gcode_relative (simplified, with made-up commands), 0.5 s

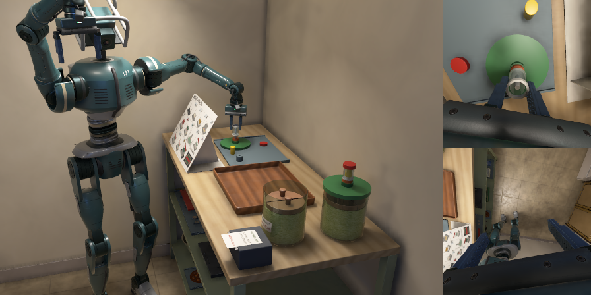R 451 -258 1473, 0 0 -100, 0 -100 0, 110. L 192 633 967, 0 0 -100, -76 -65 0, 35. Base. Camera 1792 -778 1721, -72 59 -38, 63 77 0

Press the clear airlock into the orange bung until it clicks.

T2 G91 G1 X-0.1 Y0.0 Z-16.0 A0.0 B0.0 C0.0 S28.1
